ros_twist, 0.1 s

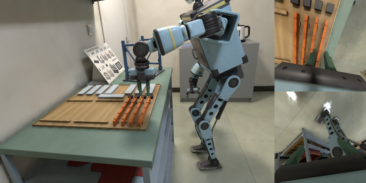R 27 -333 454, 17 53 -83, -76 60 23, 110. L 513 581 945, 1 3 -100, -97 24 -1, 26. Base. Camera 510 1402 1271, 4 -93 -36, -99 0 -10

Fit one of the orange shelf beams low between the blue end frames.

right_twist: {linear: {x: 0.000, y: 0.000, z: 0.000}, angular: {x: 0.00, y: 0.00, z: 0.00}}
right_gripper: {position: 0.110}
left_twist: {linear: {x: 0.023, y: 0.068, z: -0.104}, angular: {x: -0.10, y: 0.02, z: 0.03}}
left_gripper: {position: 0.026}
cmd_vel: {linear: {x: 0.000, y: 0.000}, angular: {z: 0.00}}
